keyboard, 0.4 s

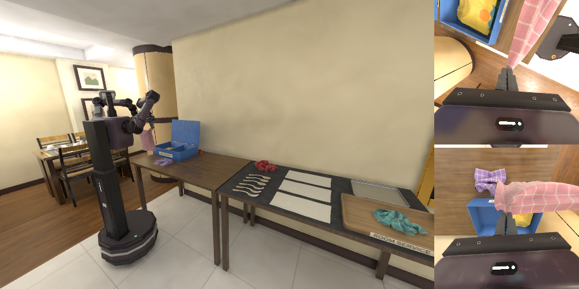R -695 264 1725, 9 99 14, -88 1 48, 2. L -890 265 1835, 10 98 15, -26 17 -95, 1. Base. Camera 656, -1 26 96, 100 3 0

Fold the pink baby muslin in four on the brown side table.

R> d1 r1 w1 L> x1
